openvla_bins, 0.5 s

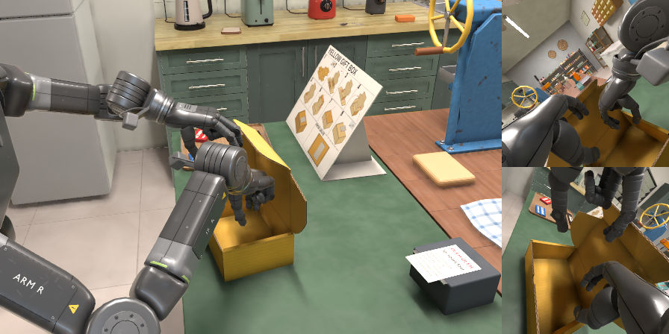R -7 93 977, 7 81 58, 40 -56 73, 36, tips 15 22 124, 23 73 125, 6 73 125, -9 40 66, -21 39 60. L -65 -23 986, 43 79 43, -90 35 26, 59, tips 15 -10 125, 24 -84 125, 6 -84 125, -9 -40 65, -21 -39 60. Base. Camera 688, -3 -87 -49

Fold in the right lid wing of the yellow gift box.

174 139 54 144 123 118 54 128 134 128 128 123 128 128 122 128 128 128 128 128 128 128 136 170 161 137 139 195 160 128 128 128 128 128 128 128 128 128 128 128 128 128 128 128 128 128 128
